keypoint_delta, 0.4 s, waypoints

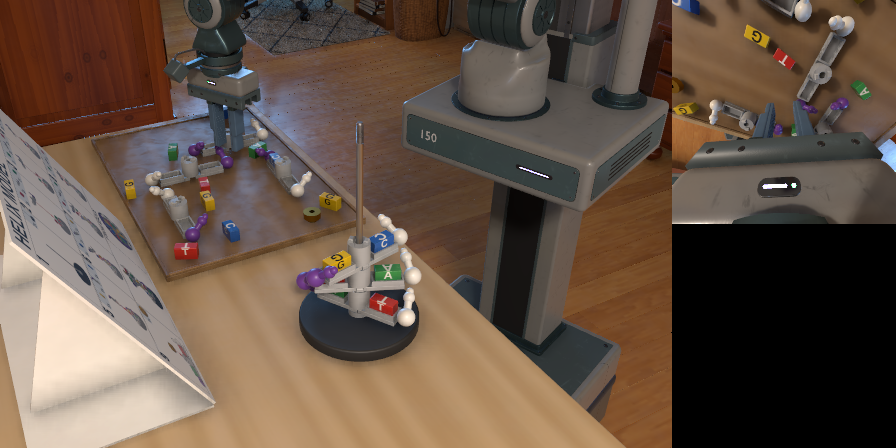R -181 521 1078, 0 100 0, -83 0 56, 26. Camera 598, -1 54 84, 100 1 0

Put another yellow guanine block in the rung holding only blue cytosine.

R454499484472500481528500519
